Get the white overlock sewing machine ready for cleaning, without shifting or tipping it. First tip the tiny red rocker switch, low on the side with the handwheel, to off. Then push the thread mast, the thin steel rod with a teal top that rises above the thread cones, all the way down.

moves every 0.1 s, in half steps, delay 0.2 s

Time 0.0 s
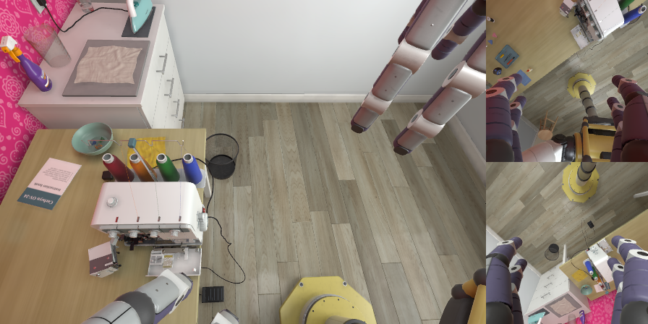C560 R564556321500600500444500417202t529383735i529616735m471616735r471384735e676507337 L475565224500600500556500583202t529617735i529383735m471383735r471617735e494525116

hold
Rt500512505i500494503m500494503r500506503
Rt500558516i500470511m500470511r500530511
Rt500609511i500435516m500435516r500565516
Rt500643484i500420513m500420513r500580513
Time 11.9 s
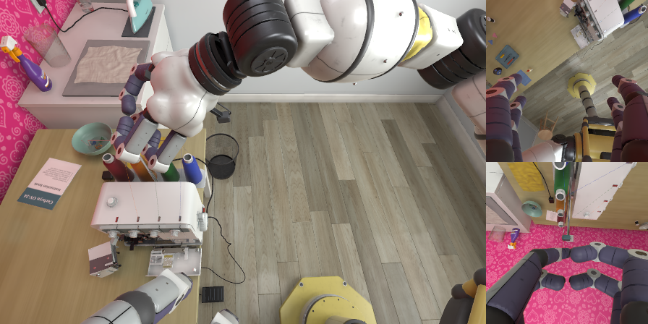C560 R443600325424565497509506401000t500500735i529518673m471518673r471482673e617571362 L475565224500600500556500583202t529617735i529383735m471383735r471617735e494524116

hold
R498512502
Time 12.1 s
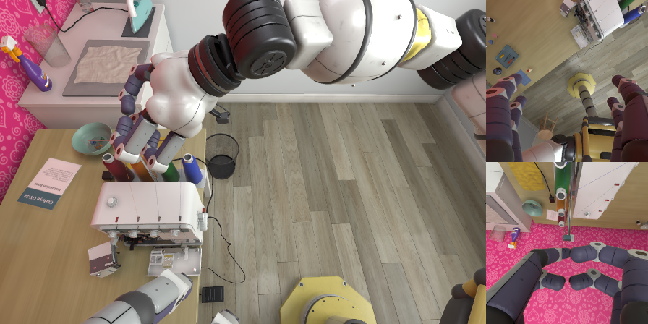C560 R443601325424565498508506401000t500500735i529518673m471518673r471482673e617572362 L476565224500600500556500583202t529617735i529383735m471383735r471617735e494524116

R498522502
R498528502
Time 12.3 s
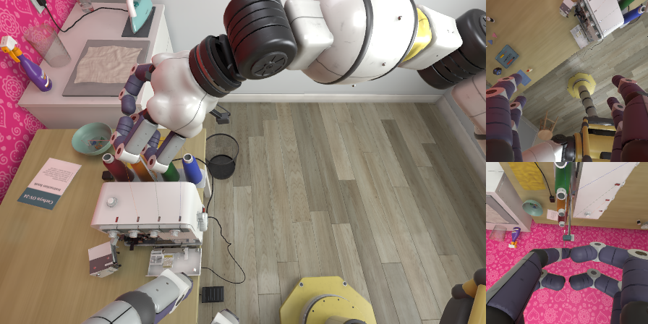C560 R443601326423564498508506401000t500500735i529518673m471518673r471482673e617572362 L476565224500600500556500583202t529617735i529383735m471383735r471617735e494524116

R500526500
R502526500
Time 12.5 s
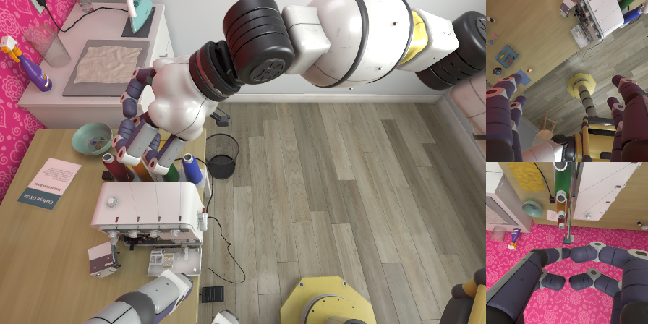C560 R442604326423564498508506401000t500500735i529518673m471518673r471482673e617573363 L476565224500600500556500583202t529617735i529383735m471383735r471617735e494524116

R500528500e504506504
R500538500
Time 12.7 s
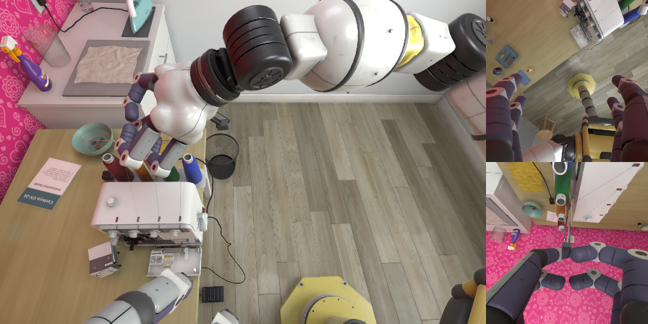C560 R442606326423564498508506401000t500500734i529518673m471518673r471482673e617575364 L476565224500600500556500583202t529617735i529383735m471383735r471617735e494524116

R500540500
R500540502
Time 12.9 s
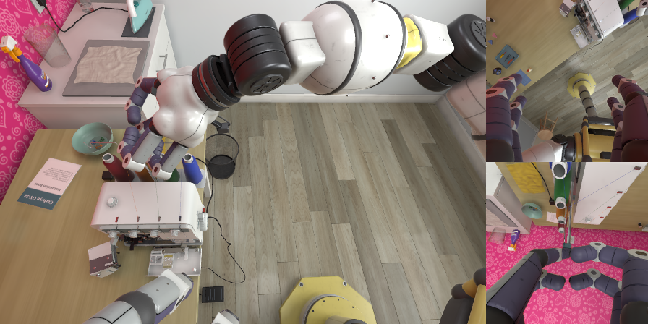C560 R442610326423564498508506401000t500500734i529518673m471518673r471482673e617575364 L476565224500600500556500583202t529617735i529383735m471383735r471617735e494524116

R500542500
R500540500t500500501
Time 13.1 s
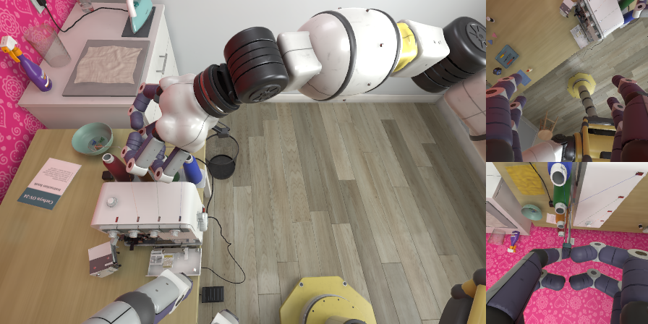C560 R442613326423564498508507401000t500500734i529518673m471518673r471482673e617577365 L475565224500600500556500583202t529617735i529383735m471383735r471617735e494525116

R500536500
R500530500e498504502
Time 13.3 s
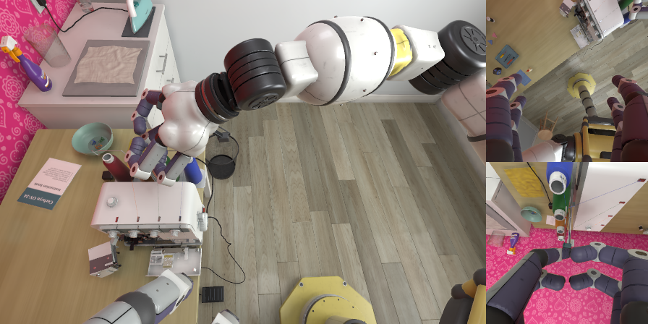C560 R442618326423564498508507401000t500500734i529518673m471518673r471482673e617579366 L476565224500600500556500583202t529617735i529383735m471383735r471617735e494525116

R500524500e500502502
R500520500t501500500
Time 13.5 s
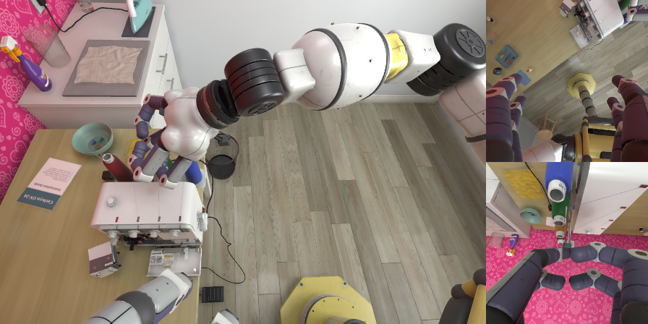C560 R443622326423564498508506401000t499500735i529518673m471518673r471482673e617581367 L476565224500600500556500583202t529617735i529383735m471383735r471617735e494525116

R500518500
R498518500
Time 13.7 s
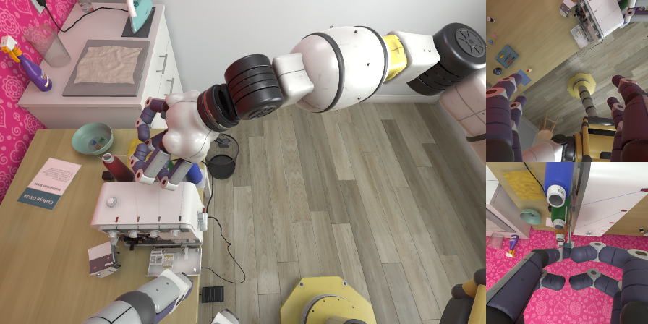C560 R442624326423564498508507401000t499500735i529518673m471518673r471482673e618581367 L476565224500600500556500583202t529617735i529383735m471383735r471617735e494524116

Rt502500501
hold
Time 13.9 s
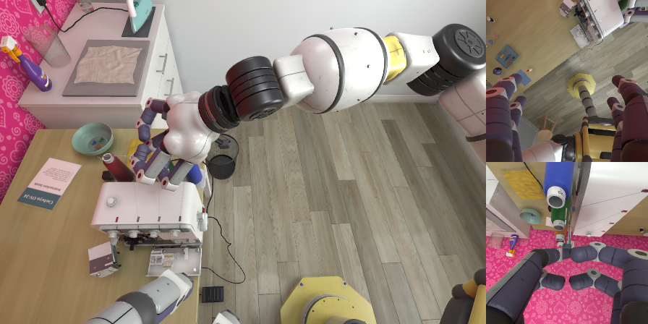C560 R443624326423563498508507401000t499500734i529518673m471518673r471482673e618582367 L476565224500600500556500583202t529617735i529383735m471383735r471617735e494524116

Rt502499501
R500514500
R500506500
R500492500
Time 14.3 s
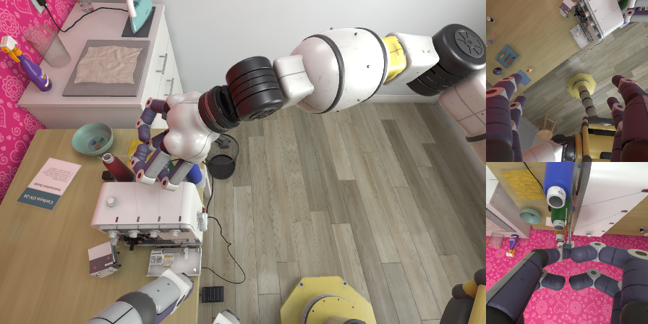C560 R442624326423563498508507401000t499501734i529518673m471518673r471482673e618582368 L476565224500600500556500583202t529617735i529383735m471383735r471617735e494524116

R508466501t503499501
R518438499
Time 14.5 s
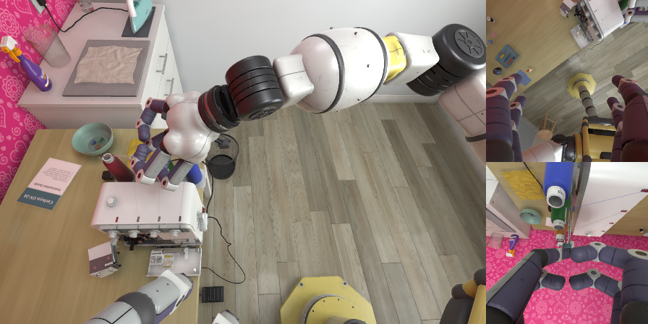C560 R443624326423564498508506401000t499500734i529518673m471518673r471482673e618582367 L476565224500600500556500583202t529617735i529383735m471383735r471617735e494524116

R540422501t499500500e528456506
R556422500e543450513
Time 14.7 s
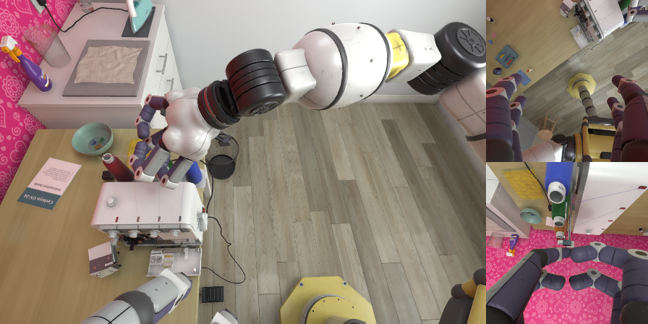C560 R443621326423564498508506401000t501500735i529518673m471518673r471482673e618581367 L475565224500600500556500583202t529617735i529383735m471383735r471617735e494524116

R568436503t498501499e552464524
R572452503e554476528
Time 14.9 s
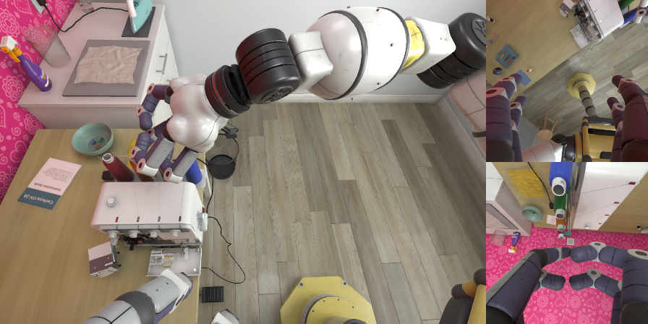C560 R449611326423564498508507401000t501499735i529518673m471518673r471482673e621576368 L476565224500600500556500583202t529617735i529383735m471383735r471617735e494524116

R562470502e547482523
R552478500
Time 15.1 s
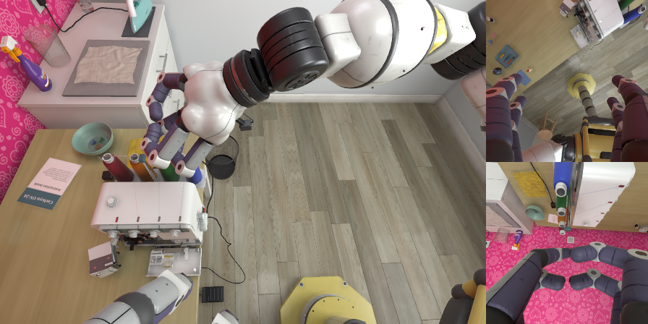C560 R456604326423563499508507401000t500500735i529518673m471518673r471482673e627572371 L476565224500600500556500583202t529617735i529383735m471383735r471617735e494525116

R536488498
R524496502
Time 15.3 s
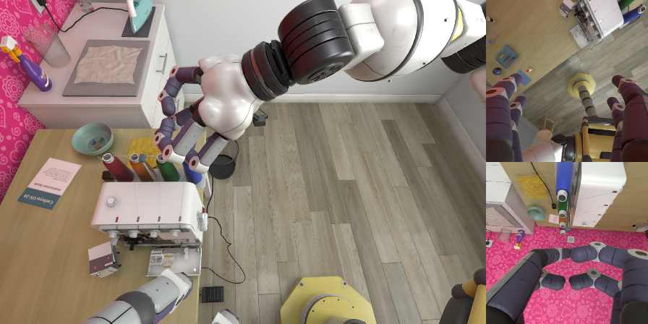C560 R463601326423563499507507401000t500500734i529518673m471518673r471482673e633570374 L476565224500600500556500583202t529617735i529383735m471383735r471617735e494525116

R510500501
hold
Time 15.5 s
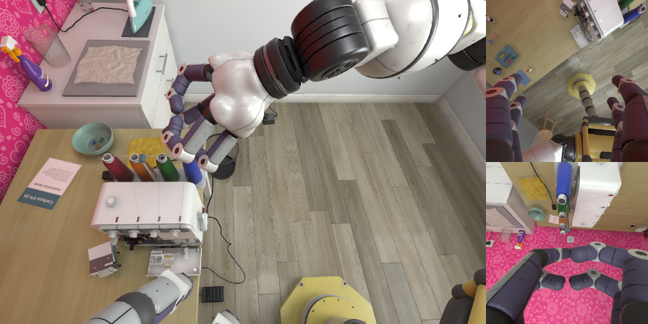C560 R467600326423563498508507401000t500500734i529518673m471518673r471482673e637569375 L476565224500600500556500583202t529617735i529383735m471383735r471617735e494524116

hold
Rt500499501i500500501m500500501r500500501
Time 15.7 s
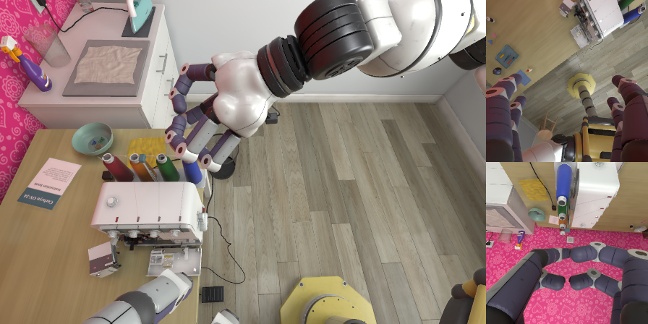C560 R467600326423564498508507401000t500500734i529518673m471518673r471482673e638569376 L476565224500600500556500583202t529617735i529383735m471383735r471617735e494524116

Rt504483506i500505517m500506517r500494517
Rt512448512i500531548m500531548r500468548
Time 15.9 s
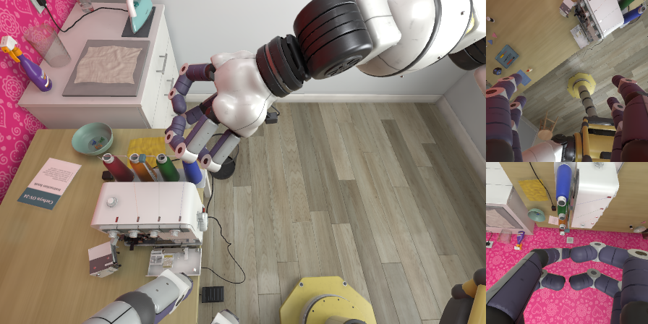C560 R467600326423564498508506401000t500500734i529518673m471518673r471482673e637569376 L476565224500600500556500583202t529617735i529383735m471383735r471617735e494524116

R500500500t520413507i500572560m500573560r500427560
Rt522412497i500590541m500590541r500410541
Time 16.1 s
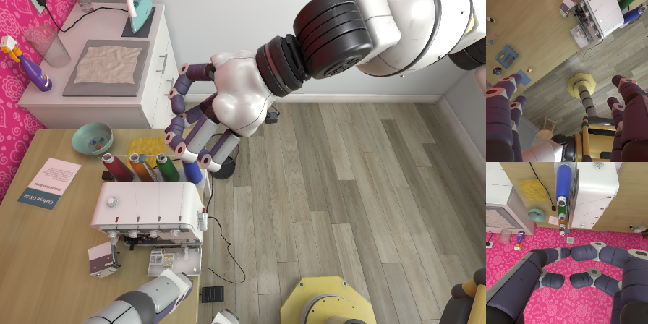C560 R467600326423564498508506401004t502491738i529520683m471520683r471480683e637569376 L476565224500600500556500583202t529617735i529383735m471383735r471617735e494524116

Rt515442492
Rt509466490i500532499
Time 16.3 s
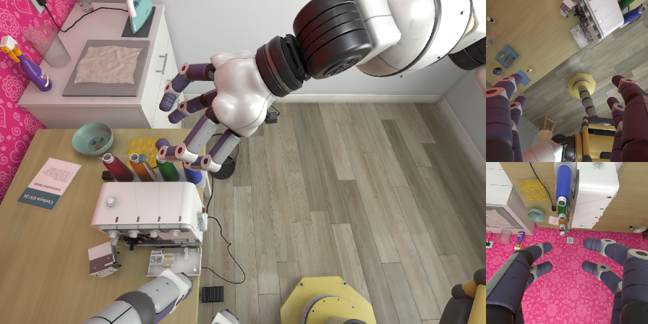C560 R467600326423564498508506401108t515432746i529565731m471566731r471434731e637569376 L476565224500600500556500583202t529617735i529383735m471383735r471617735e494524116

Rt505484494i500510498m500510498r500490498
hold
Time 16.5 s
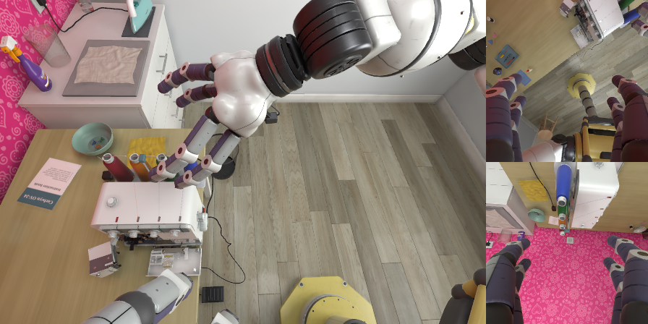C560 R467600326423564498508506401182t525399740i529607736m471607736r471393736e637569376 L476565224500600500556500583202t529617735i529383735m471383735r471617735e494524116

Ri500502500
hold
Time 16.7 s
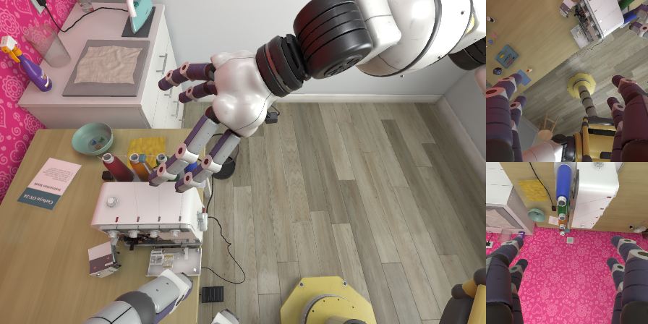C560 R467600326423564498508506401202t529384735i529615735m471615735r471385735e637569376 L476565224500600500556500583202t529617735i529383735m471383735r471617735e494524116

hold
hold
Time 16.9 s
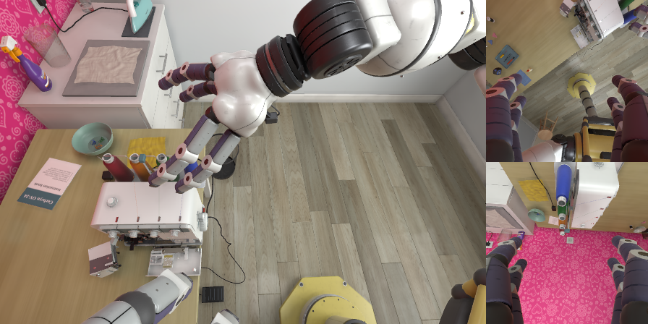C560 R467600326423564498508506401202t529383734i529617734m471616735r471384735e637569376 L476565224500600500556500583202t529617735i529383735m471383735r471617735e494524116

hold
hold
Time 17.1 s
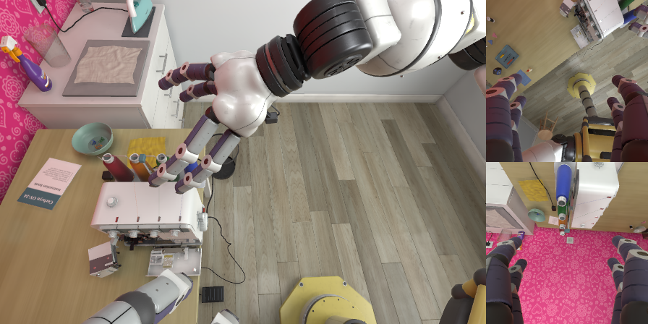C560 R467600326423564498508506401202t529383734i529617735m471616735r471383735e637569376 L476565224500600500556500583202t529617735i529383735m471383735r471617735e494524116

hold
hold
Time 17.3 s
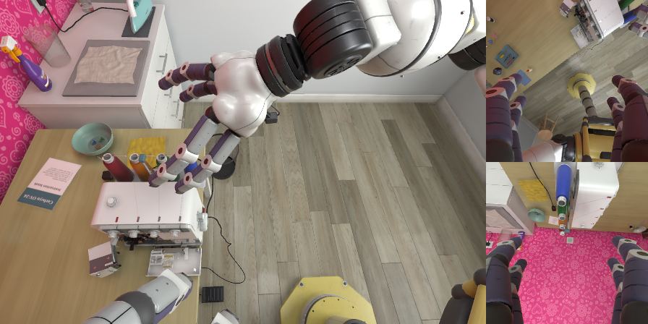C560 R467600326423564498508506401202t529383734i529617735m471616735r471383735e637569376 L476565224500600500556500583202t529617735i529383735m471383735r471617735e494524116

hold
hold
